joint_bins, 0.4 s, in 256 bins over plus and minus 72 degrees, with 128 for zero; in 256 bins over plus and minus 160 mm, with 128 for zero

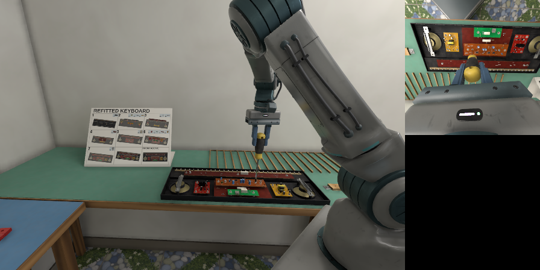R joints -44 39 -89 121 44 66 151, 418 -151 198, 0 1 -100, 61 79 1, 31. Torso joints 494. Base. Camera 45 465 445, 71 -63 -30, -66 -75 1

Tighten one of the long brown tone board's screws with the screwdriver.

128 115 136 126 114 121 90 52 128 128 128 128
